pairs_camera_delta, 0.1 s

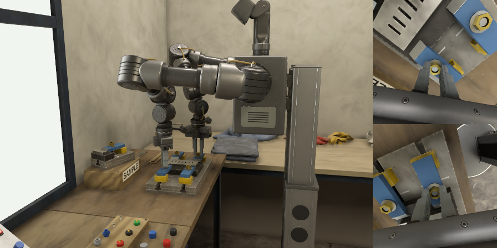R 54 127 1555, 1 98 20, 93 7 -37, 18. L -88 160 1409, 0 98 21, 25 20 -95, 18. Base. Camera 542, -1 -98 -21

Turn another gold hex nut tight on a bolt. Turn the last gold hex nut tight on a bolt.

R: position x=+0 y=+0 z=+0 rotation rx=+0.3 ry=+27.6 rz=+5.8 grip=-18 | L: position x=+1 y=+0 z=+0 rotation rx=+0.1 ry=+26.1 rz=+5.5 grip=-18 | base forward=+0 left=+0 turn_left=+0.0
